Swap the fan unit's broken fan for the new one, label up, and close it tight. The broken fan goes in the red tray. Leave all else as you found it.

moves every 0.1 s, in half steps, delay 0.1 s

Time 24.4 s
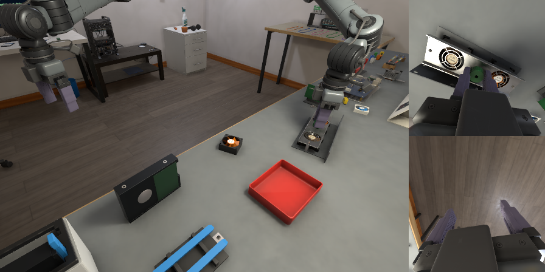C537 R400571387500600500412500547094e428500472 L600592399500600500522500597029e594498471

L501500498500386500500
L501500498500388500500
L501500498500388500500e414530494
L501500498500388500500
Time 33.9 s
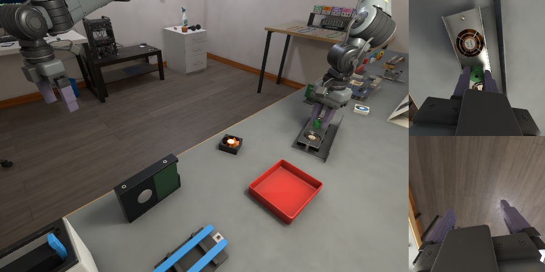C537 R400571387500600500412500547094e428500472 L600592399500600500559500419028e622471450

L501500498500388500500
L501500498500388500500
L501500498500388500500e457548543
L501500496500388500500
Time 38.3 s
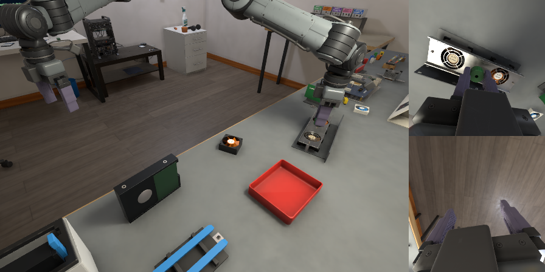C537 R400571387500600500412500547094e428500472 L600590399500600501537499593028e530506429

hold
hold
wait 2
L501500503
hold
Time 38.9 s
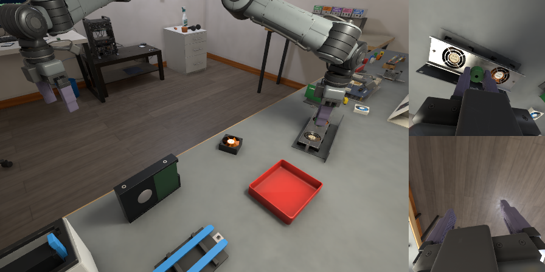C537 R400571387500600500412500547094e428500472 L600590399500600500538500593028e530506429

hold
hold
L502486494500512500500
L506476487500528500500
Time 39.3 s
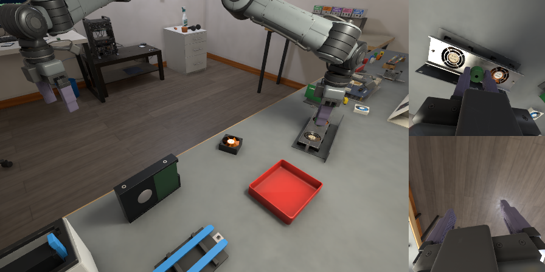C537 R400571387500600500412500547094e428500472 L600589399500600500539500592028e530506429

L514480475500556500500e535516530
L518490462500580500500e546518533
L519498458500592500500e547514529
L518500455499594502500e543510524
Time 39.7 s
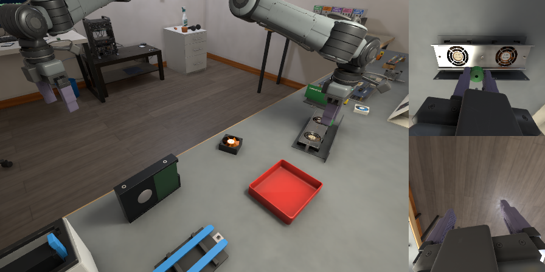C537 R400571387500600500412500547094e428500472 L603586392501600500577499564028e537509434

L518500455499596502500
L520498456498596499500
L518498455498594499500
L518500455497594501500
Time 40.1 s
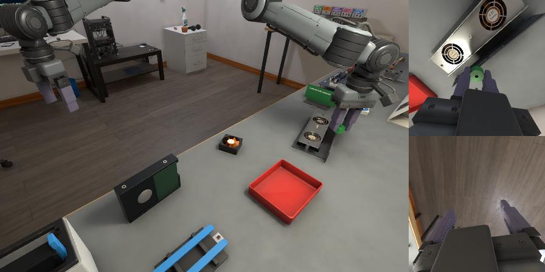C537 R400571387500600500412500547094e428500472 L607586383500600500600500495028e546510438

L521500454497594501500
L520500456500594500500
L517502457500594500500
L517510457498590499500
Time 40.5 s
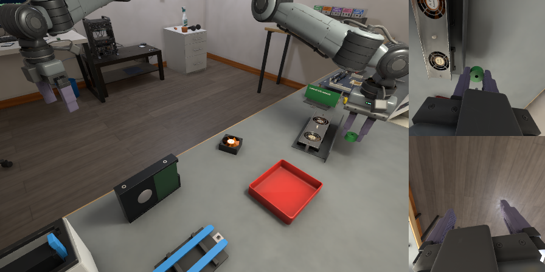C537 R400571387500600500412500547094e428500472 L612586373500600501571500430028e554510437

L515532465498572499500
L510554476499552502500
L505558489499528502500
L502548494498508499500
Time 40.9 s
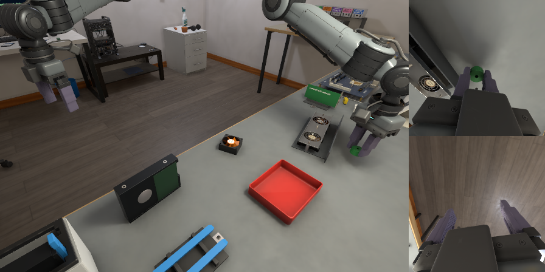C537 R400571387500600500412500547094e428500472 L614595366499600501529501404028e560508432

L500532500
L500516500500500500520
L500506500
hold
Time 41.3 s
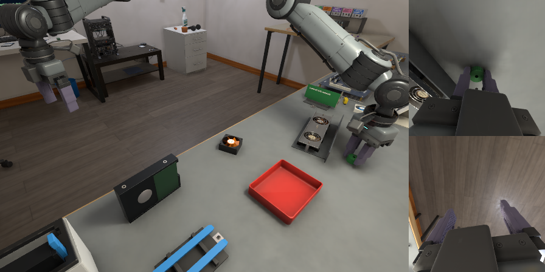C537 R400571387500600500412500547094e428500472 L614601366499600500528500404028e563507428

hold
hold
hold
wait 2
L500478500
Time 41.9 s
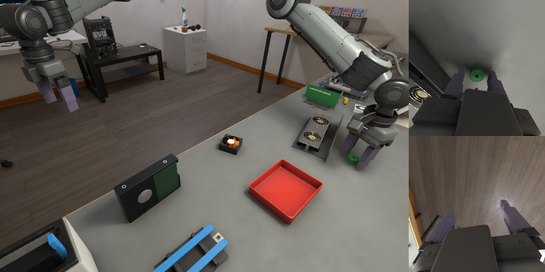C537 R400571387500600500412500547094e428500472 L614601366500600500528500404048e563507428

L500456500
L498436506500512500500
L496426513500528500505
L490444526500554500500
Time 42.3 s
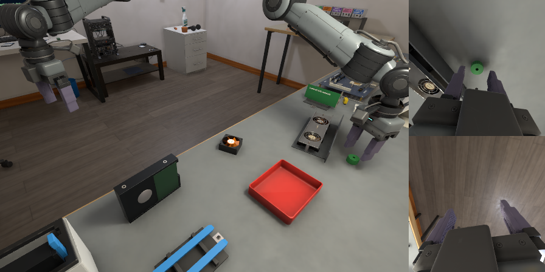C537 R400571387500600500412500547094e428500472 L614592366500600500524500403048e560508433

L484470537500578500509
L481490547500592500500
L481498547500594500513
L480500544500594500500
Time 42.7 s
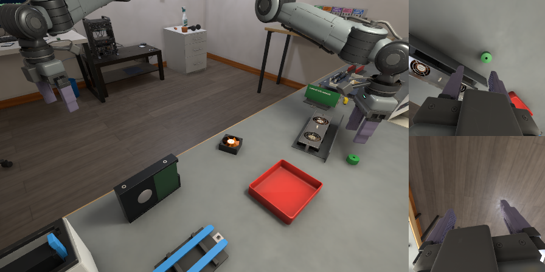C537 R400571387500600500412500547094e428500472 L611584374500600500471500404057e557511444

L480500544500594500504
L482500545502594501500
L482502545502594501504
L481500542500594500500e498500533
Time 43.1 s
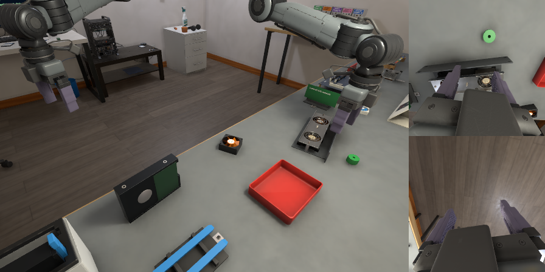C537 R400571387500600500412500547094e428500472 L607584384500600500415500447065e554512454

L482500545500592500505
L482502545500594500500
L481504542499592502500
L485510535501576503500
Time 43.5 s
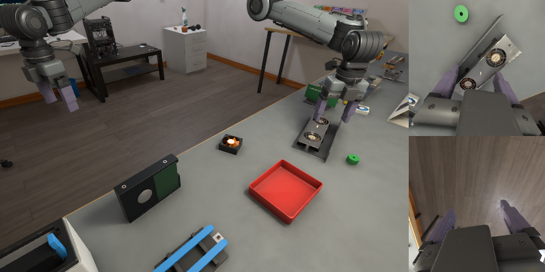C537 R400571387500600500412500547094e428500472 L603584393501600500401501517074e554512463

L490516526502556501500
L494516513500530500500
L498512506500510500503
hold
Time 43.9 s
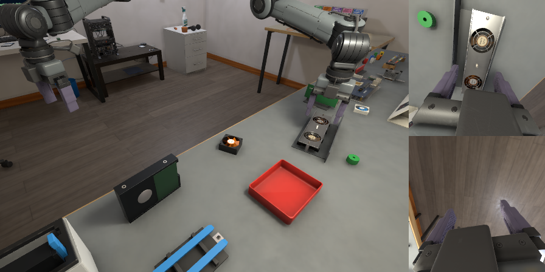C537 R400571387500600500412500547094e428500472 L600586399500600500418500558074e558511469

hold
hold
hold
hold
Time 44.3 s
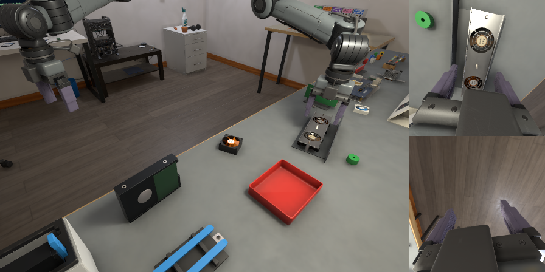C537 R400571387500600500412500547094e428500472 L600587399500600500419500558077e559511469

hold
L501516498
L501530498
L502534501
L500534500
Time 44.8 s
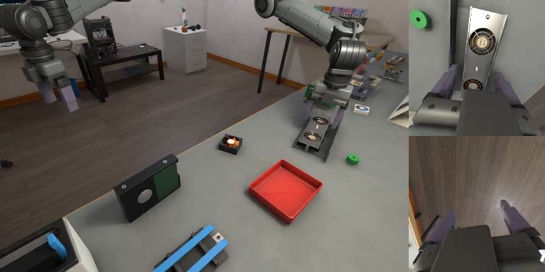C537 R400571387500600500412500547094e428500472 L600591399500600501418500558077e562510470

L500526500
L500514500
hold
hold
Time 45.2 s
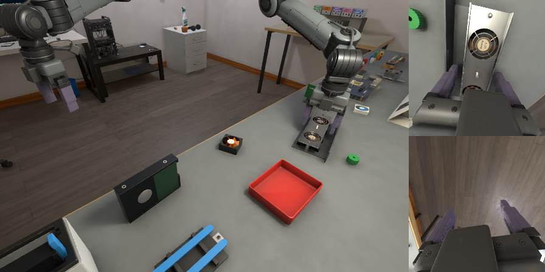C537 R400571387500600500412500547094e428500472 L600596399500600500418500558077e566509471

L500500500500500500468
hold
hold
hold
hold
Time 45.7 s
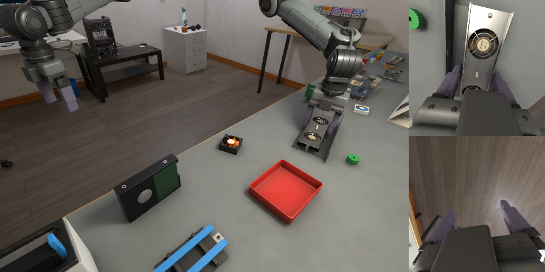C537 R400571387500600500412500547094e428500472 L600596399500600500418500558060e566509471

hold
L500500500
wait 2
L500492500
L500480500
L498466499
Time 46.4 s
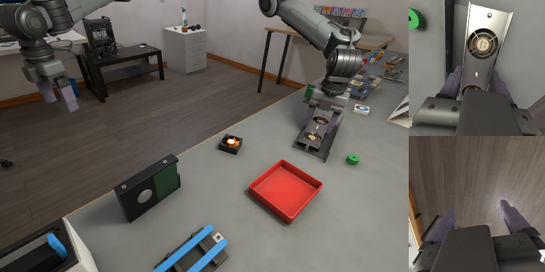C537 R400571387500600500412500547094e428500472 L600595399500600500418500558059e565509471

L492456500
L461464511
L430478524
L408492532
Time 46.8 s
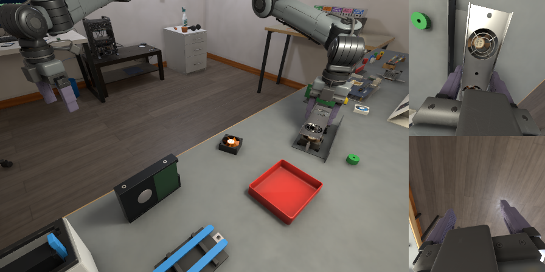C537 R400571387500600500412500547094e428500472 L597587400500600500418500558059e558510472

L406500532
L411510529
L423522524499498502500
L449544516
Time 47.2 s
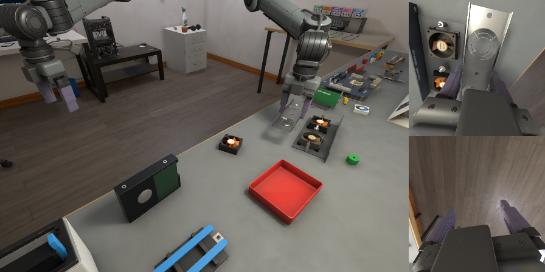C537 R400571387500600500412500547094e428500472 L577587407501600500418500558059e554507485

L477562506
L495560503
L499546502
L500530500
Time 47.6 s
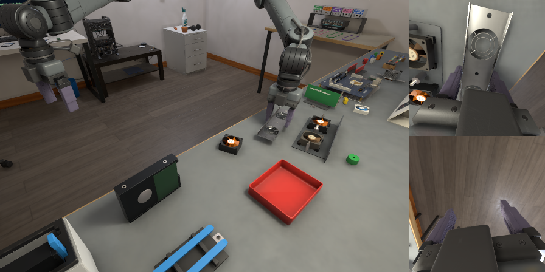C537 R400571387500600500412500547094e428500472 L570599409500600500418500557059e562505487

L501516498500500500518
hold
L500500500
hold
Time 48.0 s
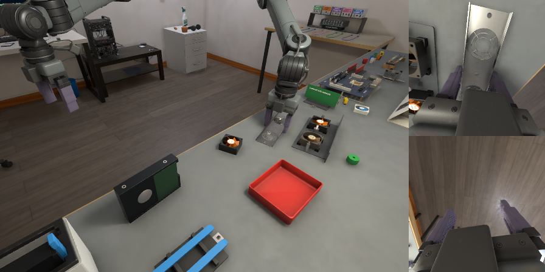C537 R400571387500600500412500547094e428500472 L570604409500600500418500557059e564505486

hold
hold
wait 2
L500482500
L500460500
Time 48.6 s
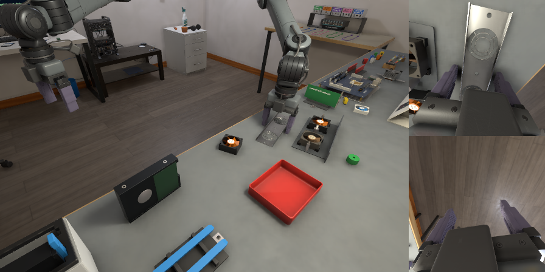C537 R400571387500600500412500547094e428500472 L570604409500600500418500557077e564505486

L503438499
L507424492
L525436474
L543458457
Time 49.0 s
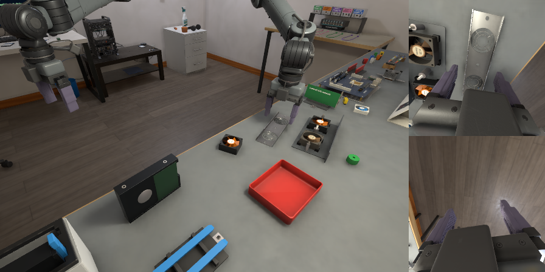C537 R400571387500600500412500547094e428500472 L570591408500600500418500557077e557505489

L558480443
L564494436
L566500437
L560502441
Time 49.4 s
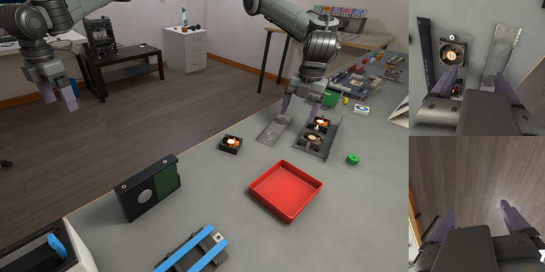C537 R400571387500600500412500547094e428500472 L582585397500600500418500557077e553510474

L545508457
L526514477
L511514493
L503510499
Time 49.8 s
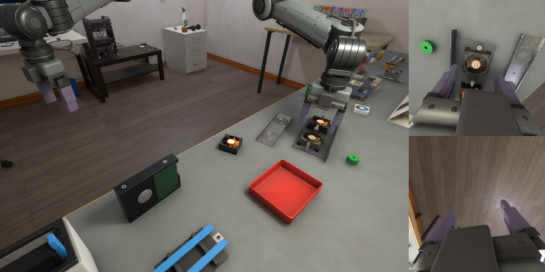C537 R400571387500600500412500547094e428500472 L592587387500600500418499557077e560511463

hold
hold
hold
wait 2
L498502499
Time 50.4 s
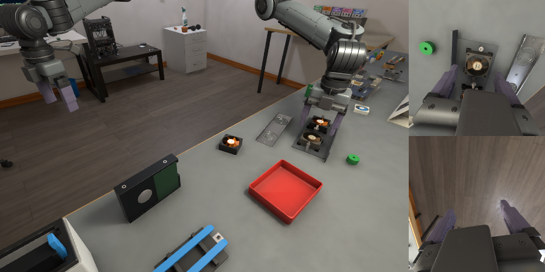C537 R400571387500600500412500547094e428500472 L592588387500600500418500557077e561511463

hold
hold
hold
L500518500
L499538502
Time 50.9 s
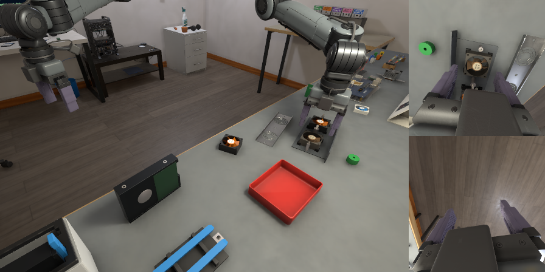C537 R400571387500600500412500547094e428500472 L592589387500600500418500557077e561511463

L499548502500502500500
L500548500
L500534500
L499518502
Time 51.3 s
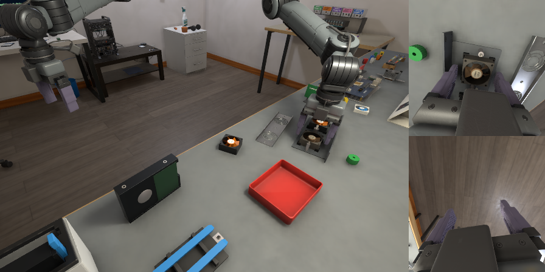C537 R400571387500600500412500547094e428500472 L592598387500600500418500558077e567510463

L500508500
hold
hold
L500500500500500500469
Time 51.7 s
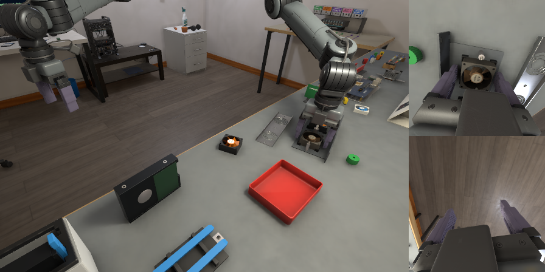C537 R400571387500600500412500547094e428500472 L592601387500600500418500558077e569510463

hold
hold
hold
hold
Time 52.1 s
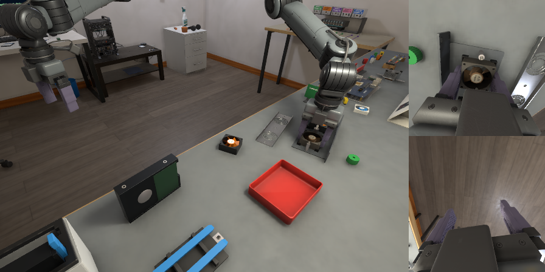C537 R400571387500600500412500547094e428500472 L592601387500600500418500558060e569510463

hold
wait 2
L500490500
L498476499
L498452499
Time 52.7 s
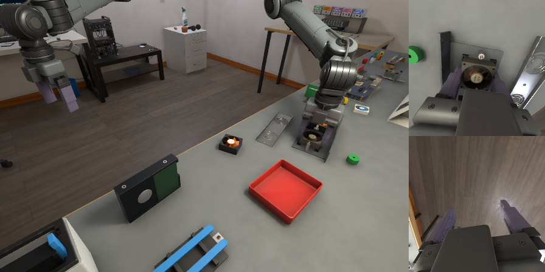C537 R400571387500600500412500547094e428500472 L592599387500600500418500558059e568510463

L495434494
L486438479500498500500
L469452457
L455472436500496500500
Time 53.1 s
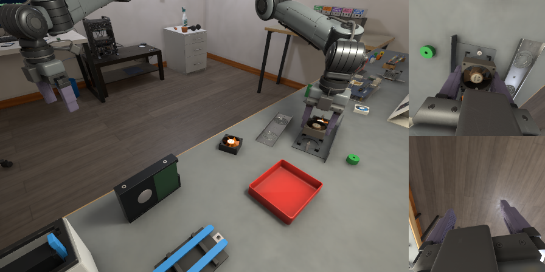C537 R400571387500600500412500547094e428500472 L590587384500600500418500557059e561511462

L447490423500496500500
L444500418500496500500
L444500418500496500500
L443498420500496500500
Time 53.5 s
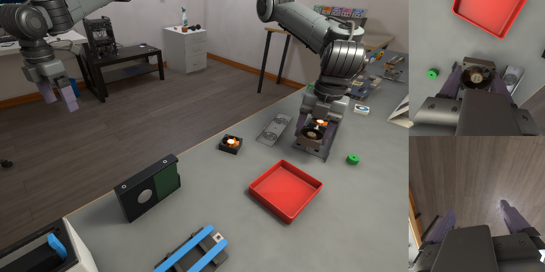C537 R400571387500600500412500547094e428500472 L578585367500600500416500555059e560512451

L441498419500496500500
L442500417498496499500
L444500418498496499500
L446504425
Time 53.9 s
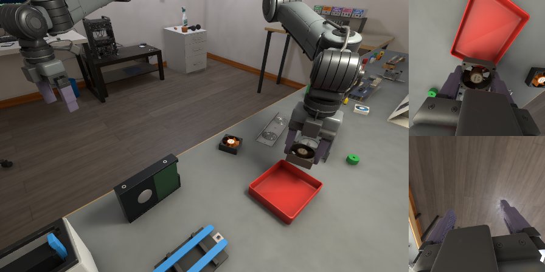C537 R400571387500600500412500547094e428500472 L565585349500600500415500552059e561509436

L454512433499498502500
L471524459
L488532484500498500500
L498528499
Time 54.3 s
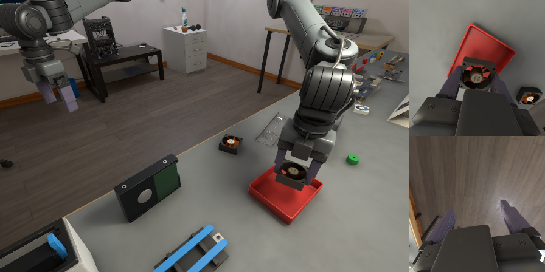C537 R400571387500600500412500547094e428500472 L557589337500600500414500550059e560505422

L500514500
L500504500
hold
hold
L500518500
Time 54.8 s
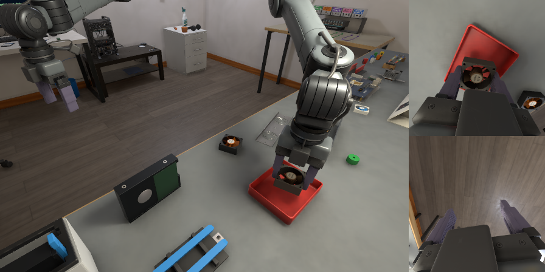C537 R400571387500600500412500547094e428500472 L557592337500600500413500550059e560504420

L500534500
L502538501
L502532501
L500522500
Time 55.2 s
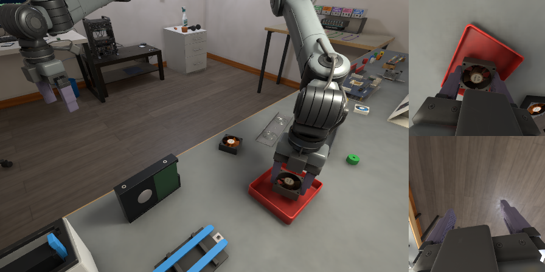C537 R400571387500600500412500547094e428500472 L557598337500600501413500550059e560502417

L501514498498500499513
hold
L500500500500500500500
hold
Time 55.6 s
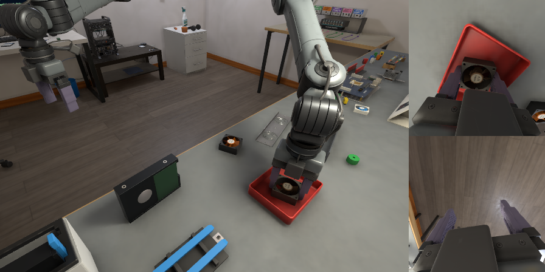C537 R400571387500600500412500547094e428500472 L557601337500600500413500550059e560501415

hold
hold
hold
hold
L500480500
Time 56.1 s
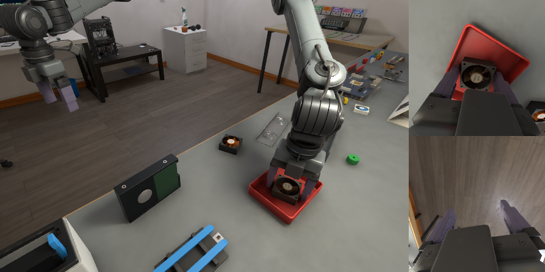C537 R400571387500600500412500547094e428500472 L557601337500600500413500550072e560501415

L497458503
L489444515
L477442533500498500500
L463462558502496501500
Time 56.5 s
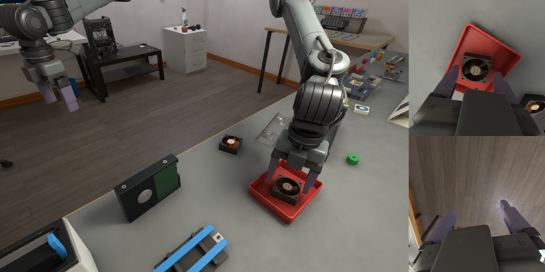C537 R400571387500600500412500547094e428500472 L556593338500600500413500550072e560504421

L449486576502496501503
L440498586500496500500
L439502588500496500500
L441502589500494500500
